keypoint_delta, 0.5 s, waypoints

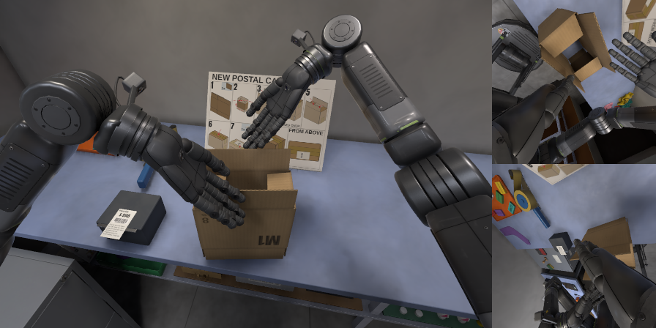R -13 218 432, -92 -4 -39, -6 100 5, 30, tips 55 104 74, 27 144 96, 4 153 102, -18 145 97, -39 121 88. L 8 222 258, 100 -4 1, -4 -100 0, 30, tips 55 -104 74, 27 -141 100, 4 -156 99, -18 -145 97, -39 -121 88. Base. Head -2 37. Camera 1361, 0 66 75, 100 0 0

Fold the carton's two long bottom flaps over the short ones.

R502506448500495500500504500t500500500m500500500r500500500l500502497 L501509558500500493499500485t501501500i500497495m500500499r500500500l500498497 B500500500
